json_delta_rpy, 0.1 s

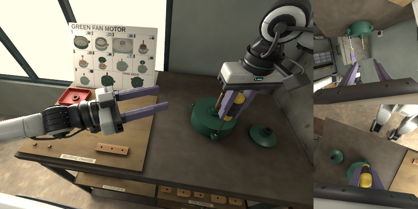R 459 -138 180, 1 0 -100, -25 97 0, 29. L 438 72 224, 54 -84 -6, 84 54 0, 60. Base. Head 12 49. Camera 146 16 533, 64 14 -75, 21 -98 0

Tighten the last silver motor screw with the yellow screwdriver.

{"right": {"position": {"x": 0.2, "y": 0.2, "z": -0.8}, "rotation": {"roll": -0.2, "pitch": -0.1, "yaw": -10.2}, "grip": 0.00}}
